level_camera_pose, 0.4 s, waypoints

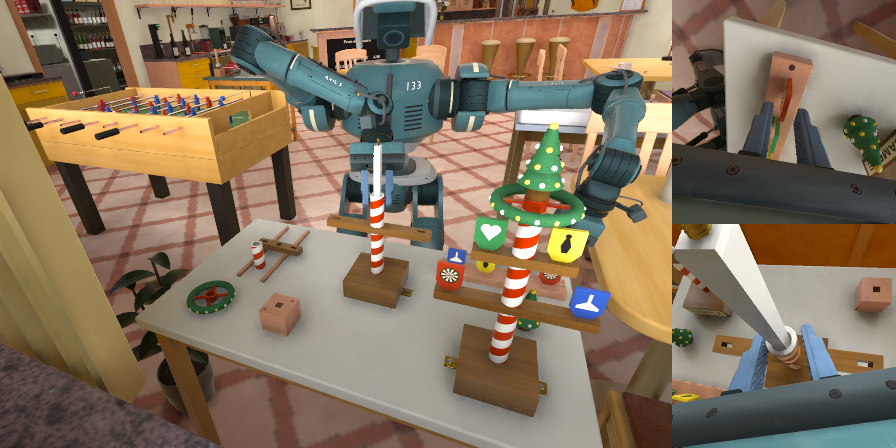R 67 327 666, -6 71 -70, -100 -1 8, 36. L 441 461 627, -19 98 8, -39 0 -92, 23. Base. Camera 550, -3 49 87, 100 5 0
R517582416494571430400499508036 L610615407481598508461500408023 B500500500

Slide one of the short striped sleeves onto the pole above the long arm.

R517582416528571435409499459036
